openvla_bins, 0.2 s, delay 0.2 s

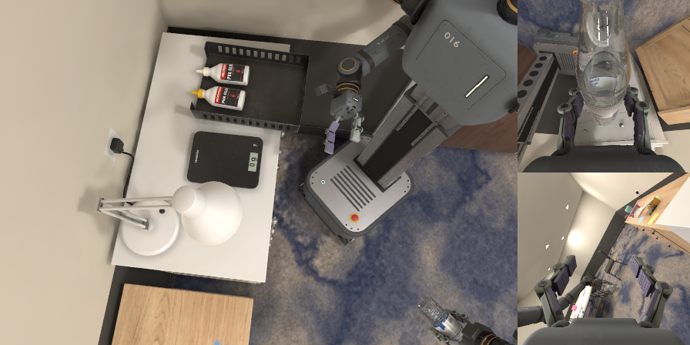R 215 -72 990, -18 92 -35, -45 24 86, 92. L 541 441 1112, -31 -1 95, -70 68 -22, 57. Camera 2077, 0 -30 -95

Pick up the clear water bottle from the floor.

98 123 109 107 140 142 221 103 124 122 115 118 151 125
